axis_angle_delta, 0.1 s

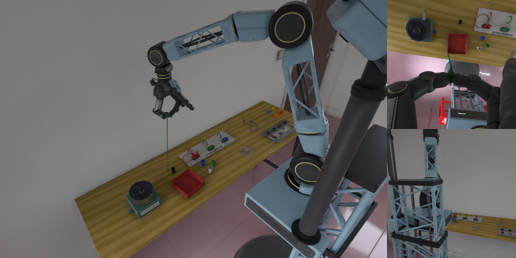R 600 282 503, -2 -1 -100, 10 -100 0, 4, tips 0 -16 158, 30 106 172, 0 12 160, -30 110 169. Base. Camera -171 717 1051, 65 -48 -59, -62 -79 -5

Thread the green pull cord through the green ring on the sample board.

position: 1.3 -6.5 0.2; rotation: -0.09 0.04 -0.99 7.0; gripper: 0.0; thumb: 0.0 0.3 -0.2; index: 0.0 0.5 -0.4; middle: 0.0 -0.6 -0.3; ring: 0.0 0.2 -0.2
base: 0.0 0.0 0.0
